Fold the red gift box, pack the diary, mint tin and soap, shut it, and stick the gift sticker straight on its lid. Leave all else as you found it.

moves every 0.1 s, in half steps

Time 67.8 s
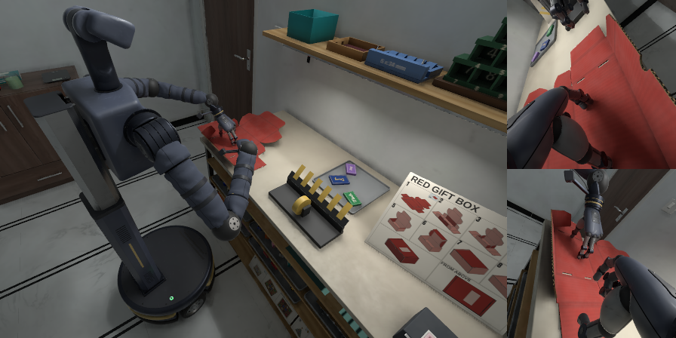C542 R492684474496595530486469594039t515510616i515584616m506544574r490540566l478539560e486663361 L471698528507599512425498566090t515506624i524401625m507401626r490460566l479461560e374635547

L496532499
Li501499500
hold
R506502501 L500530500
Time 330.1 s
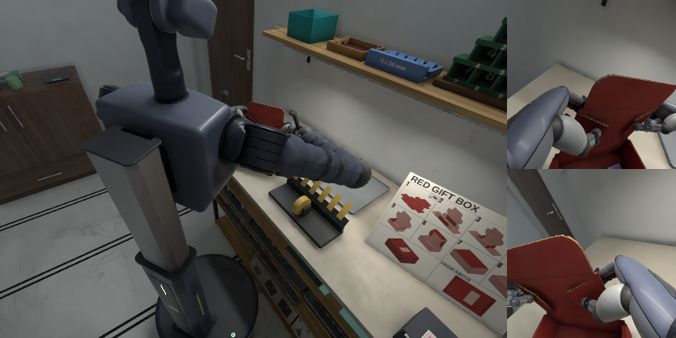C542 R534663499426553541548500588003t516535624i523552624m507553623r489543556l478542551e582623383 L505659510577553464458500409008t515464622i522440623m506441623r490460561l479460555e383621480

Rt502528488i498488494m498486491 Lt500493498i500505499m500504499l500499498
Rt501521492i499491496m498489493 Lt499500501i501501501m500500501r500499497l500499498
Rt502526489i498488495m498487492 L502500498t499499500i500502500m500502500l500499498
Rt501525490i497489495 L506500501t500488496i499508498m500507498
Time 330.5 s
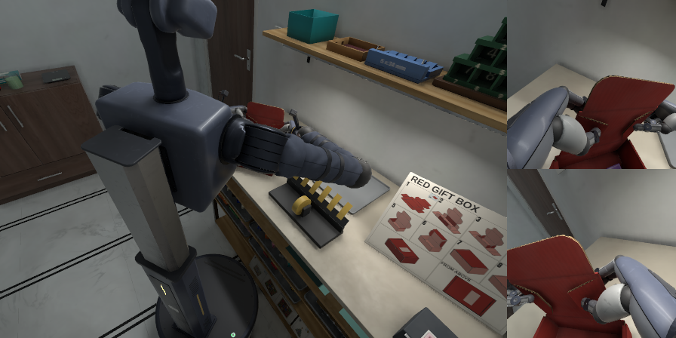C542 R534662499426553541548500588003t516535624i523553624m506553623r489543556l478542551e582623383 L505659510577552464458500409007t515463622i523441624m506442623r490459558l478459553e383621480

Rt501521492i498491496m499489493 L511500504t501485494i499510496m500509496r500499499
Rm496490494 L511500508t502482493i499511496m499510496
Rt501525490i498489495m496489493 L509502509t502481492i498511496
Rt502528488i497487494m498486491 Lt502480492m499510496
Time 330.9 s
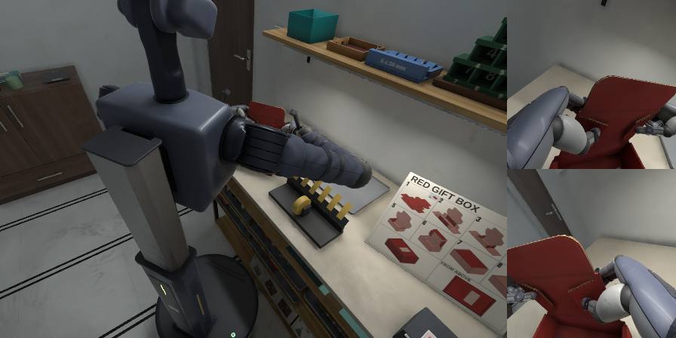C542 R535662499426553541548500588003t515535624i523553624m505553623r489543556l478542551e582623382 L507659512577553464458500409003t514462622i523444624m505444623r490458557l478459552e385620481

Rt503530486i497485493m500483489 L502502502t503478491i498512496m500511496
Rm501483489 L502502502t503477490i498513495m500512495
Lt503475489i498514494m499513494
Lt503474488m499513493r499499499
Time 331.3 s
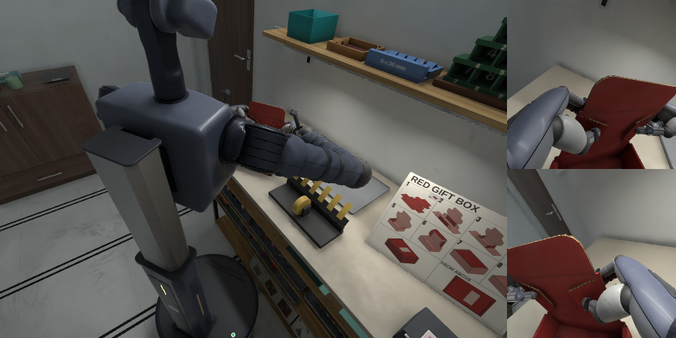C542 R535662499426553541548500588002t515536623i521553624m506553623r489543556l478542551e582623382 L507659512577552464458499409003t514462622i523444624m506445624r490458557l478459552e385620481

Lt503472488i497514494
Rt502523491i499489495m499488493 Lt504471487i497515494m500514493
R494502499t500508498i500496499m500496498 L502504500
R493502497t500499500i500501500m501501500 L502506500
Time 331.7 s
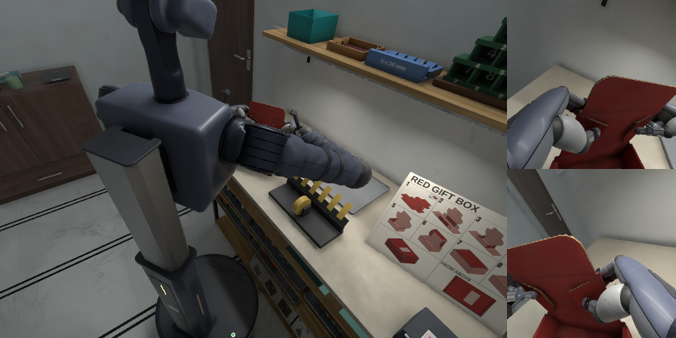C542 R535662499426553541548500587004t514535624i522554625m505554623r489543556l478542551e582623382 L507659512577552464458500409002t514462623i524444625m504445624r490457557l478459552e385620481

R491502491t500498500i500502500m501502500 L504508499
R488502488t500497500i499503500m500502500
R488500486t500496500i499503500m500503500
R489500483t501488500i500513500m500514500r500498504l501498504
